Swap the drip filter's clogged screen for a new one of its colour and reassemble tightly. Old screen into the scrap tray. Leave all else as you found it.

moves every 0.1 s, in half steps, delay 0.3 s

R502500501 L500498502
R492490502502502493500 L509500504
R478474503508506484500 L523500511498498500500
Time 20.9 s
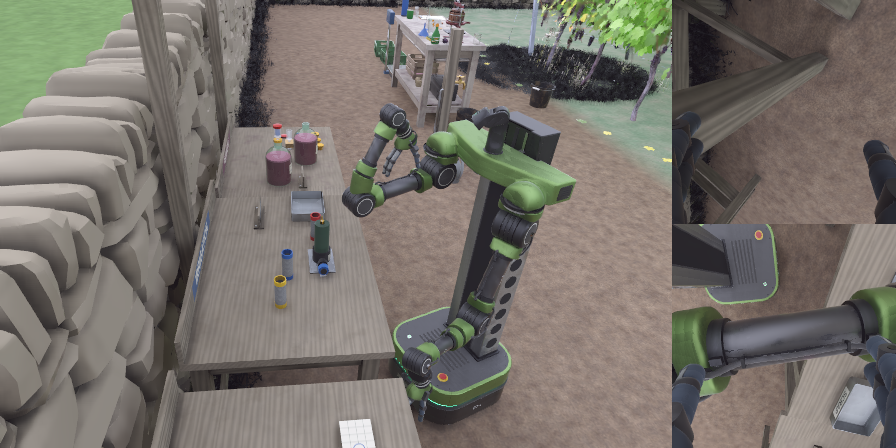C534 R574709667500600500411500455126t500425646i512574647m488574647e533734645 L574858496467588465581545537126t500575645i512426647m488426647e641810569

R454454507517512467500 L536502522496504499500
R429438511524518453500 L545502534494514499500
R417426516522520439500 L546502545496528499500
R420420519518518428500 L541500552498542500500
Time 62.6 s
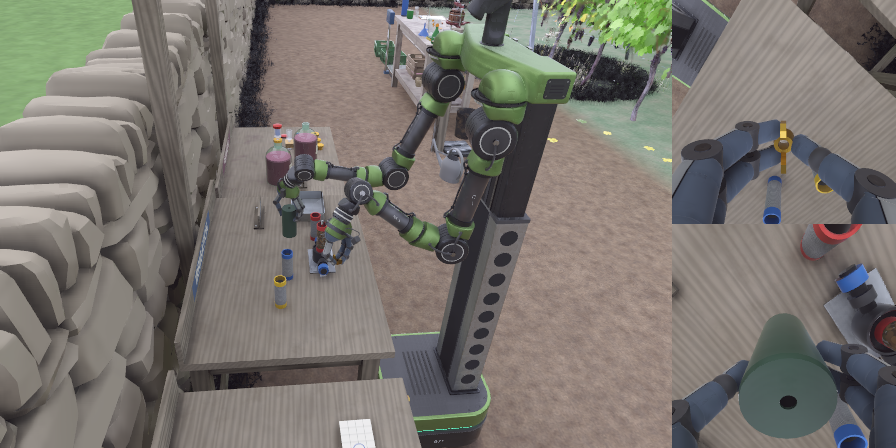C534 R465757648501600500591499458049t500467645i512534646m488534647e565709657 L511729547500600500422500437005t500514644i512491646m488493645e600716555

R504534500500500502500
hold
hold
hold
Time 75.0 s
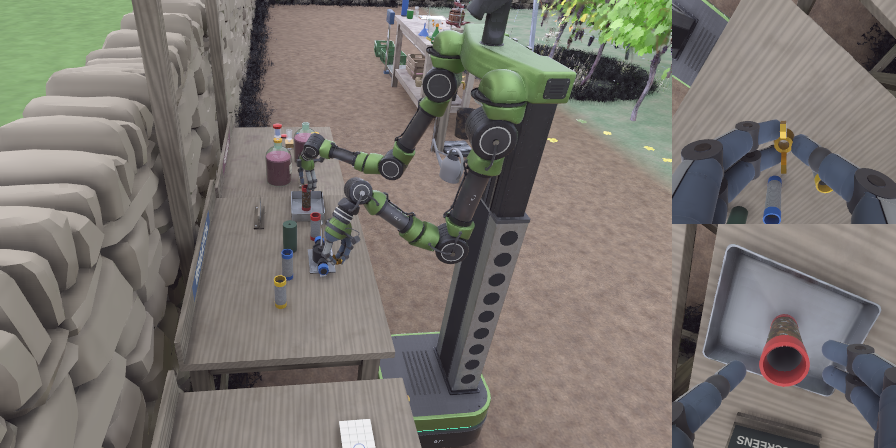C534 R478761724500600500552500415061t500460645i512539646m488539647e568710677 L511729548500600500422500437005t500514644i512491646m488493646e600716555

R528480367500462500500
R527492363500460500500
R529498361500460500500
R528500367498466500500
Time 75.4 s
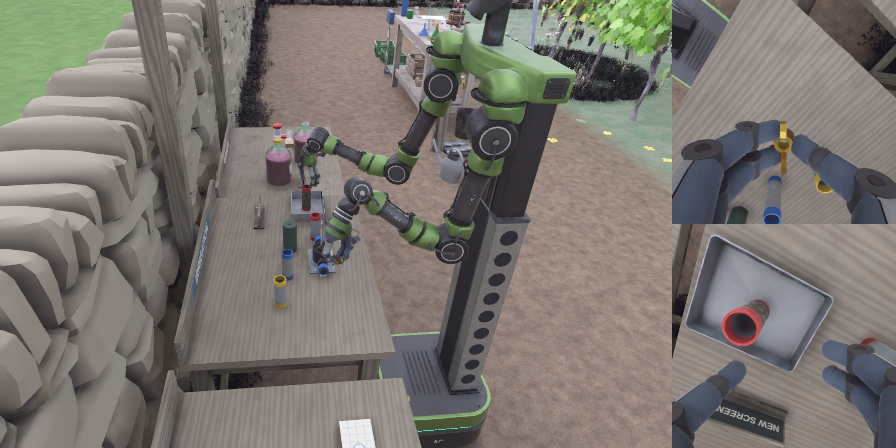C534 R482750706500600500564501423061t500460645i512539646m488539647e576713670 L511729548500600500422500437005t500514644i512491646m488493646e600716555

R527502377498474500500
R522506397
R519510422498492498500
R511510451
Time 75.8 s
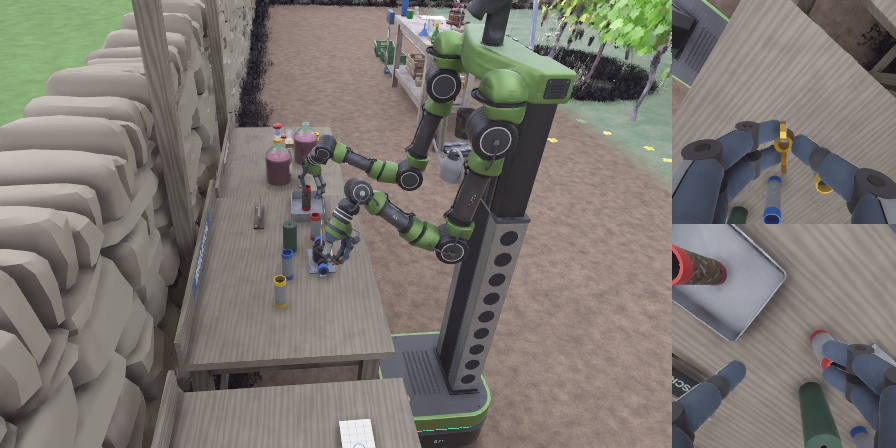C534 R486749685500600501578501438061t500460645i512539646m488539647e583715666 L511729547500600500422500437005t500514644i512491646m488493646e600716555

R506506475
hold
hold
hold
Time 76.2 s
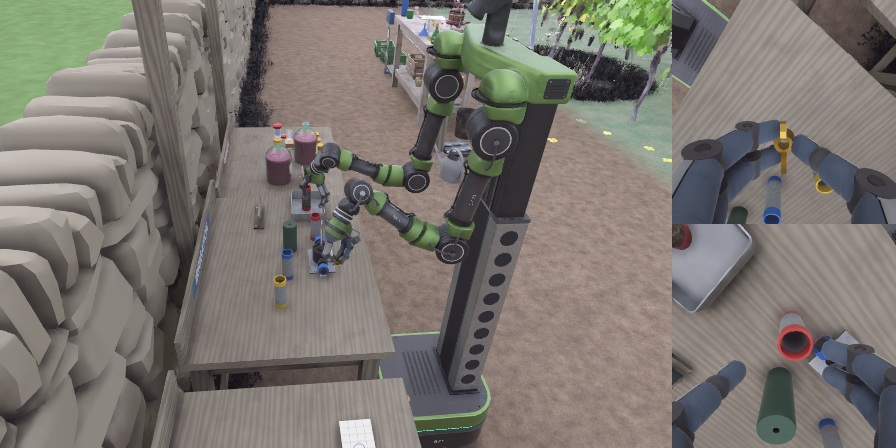C534 R489751670500600501583500444061t500460645i512539646m488539647e587716663 L511729547500600500422500437005t500514644i512491646m488493646e600716555

hold
hold
R502500502
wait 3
R506516497
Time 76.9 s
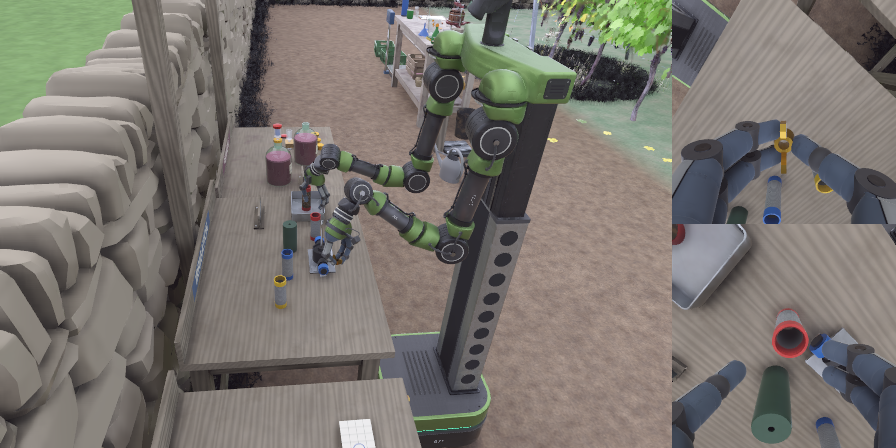C534 R489751669500600500583500444061t500460645i512539646m488539647e587716663 L511729547500600500422500437005t500514644i512491646m488493646e600716555

R508534495
R510556495
R508568497
R506564499
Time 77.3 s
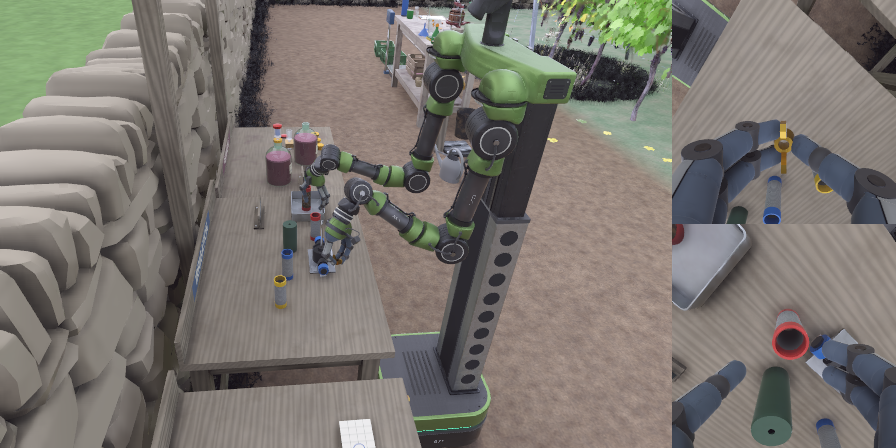C534 R489753669500600500583500444061t500460645i512539646m488539647e588716663 L511729547500600500422500437005t500514644i512491646m488493646e600716555

R506552499
R504530500 Lt500490497i500513494m500508496
hold
hold
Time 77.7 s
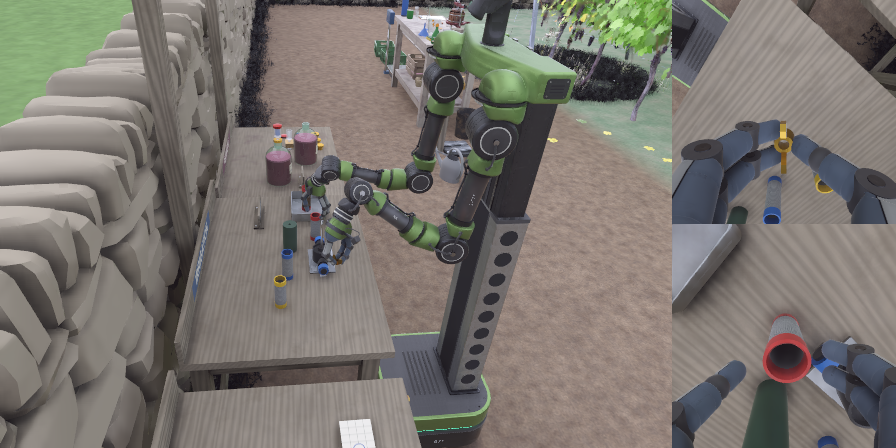C534 R490764668501600500583499444061t500460645i512539646m488539647e590716663 L511729547500600500422500437005t500514644i512491646m488493646e600716555

hold
Rt500504500i500496500m500496500
Rt500505500i500495500m500495500
Rt500505500i500495500m500495500
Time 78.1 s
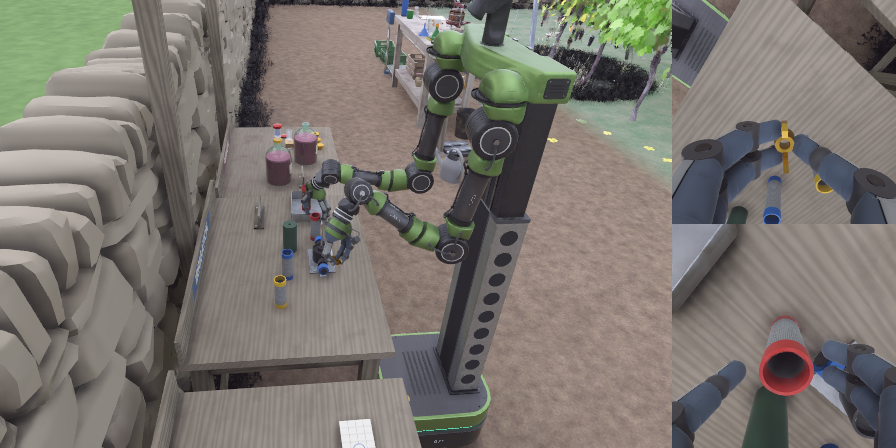C534 R490767668500600500583500444061t500460645i512539646m488539647e591716663 L511729547500600500422500437005t500514645i512491646m488494645e600716555

Rt500505500i500495500m500495500
Rt500505500i500495500m500495500
Rt500505500i500495500m500495500
Rt500505500i500495500m500495500
Rt500505500i500495500m500495500
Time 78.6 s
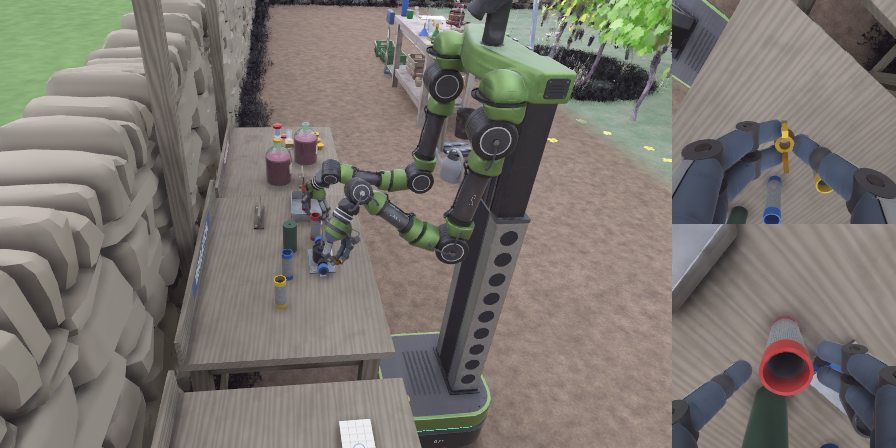C534 R490767668500600500583500444051t500466645i512534647m488534647e591716663 L511729547500600500422500437005t500514645i512491646m488494645e600716555

Rt500505500i500495500m500495500
Rt500505500i500495500m500495500
Rt500499500i500495500m500499500
Rt500503499i500498499m500498499
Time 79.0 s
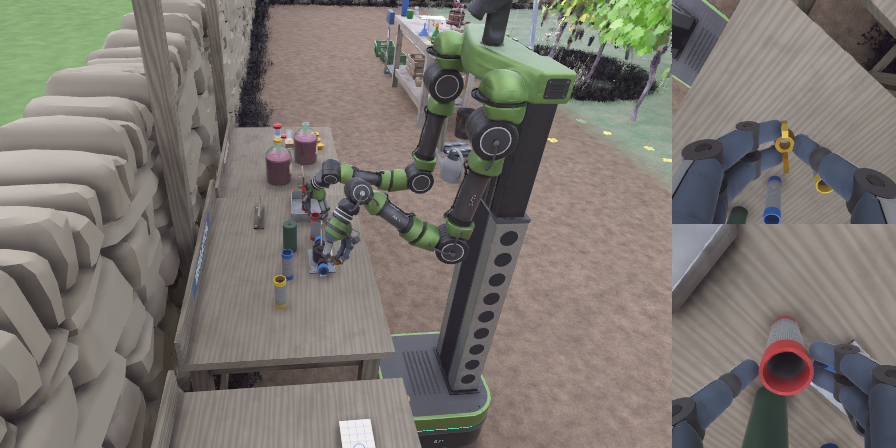C534 R490767668500600500583500444039t500472645i512528647m488528647e591716663 L511729547500600500422500437005t500514645i512491646m488494645e600716555

Rt500509497i500495498m500494498
Rt500514496i500492498m500491498 Lt500488495m500506497
R502496500t500514496i500491498m500490498
R502482500
R502462500t500512497i500490497m500489497
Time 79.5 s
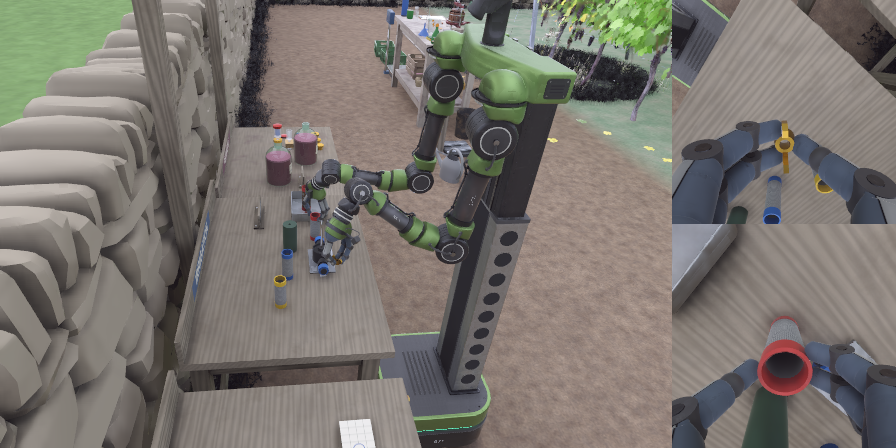C534 R490767668500600500583500444035t500474645i512525646m488526646e591716663 L511729547500600500422500437005t500514645i512491646m488494645e600716555

R502434500
R502410500
R502388500
R502372500500496500500
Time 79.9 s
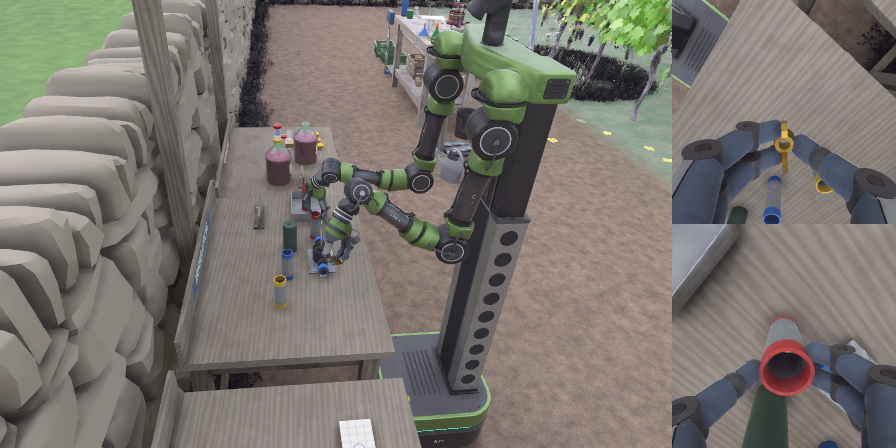C534 R490764668500600500583500444033t500475645i512525646m488526647e591716663 L511729547500600500422500437005t500514645i512491646m488493645e600716555

R502364500500490500500
R502362498500482500500
R505364489500476500500
R508370475500472500500
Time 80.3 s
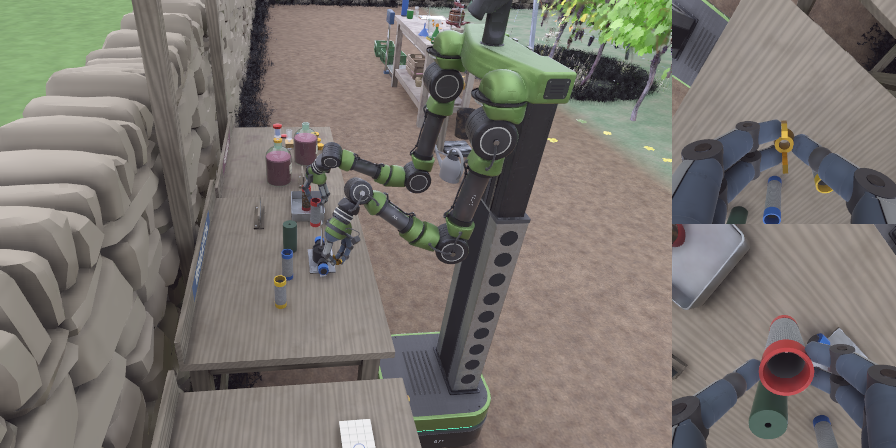C534 R490746668500600500583500444033t500475645i512525646m488525647e588716663 L511729547500600500422500437005t500514645i512491646m488493645e600716555

R514396440500470498500
R519428408500468498500
R525462381500470500500
R528484371500474500500
